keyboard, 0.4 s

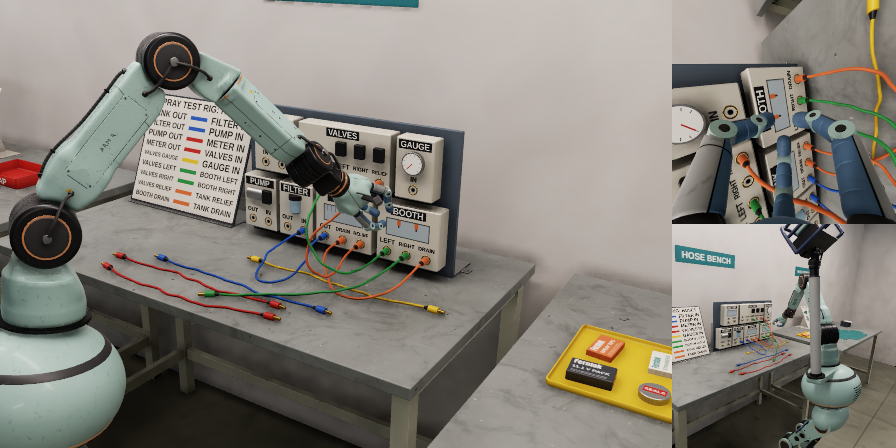R 108 553 1562, 64 60 49, -70 71 4, 25, tips 0 -21 147, 18 10 147, -18 10 147. Base. Camera 748, 0 35 94, 100 -1 0

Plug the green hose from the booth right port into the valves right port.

> a25 r94 s6 i17 e20 j7
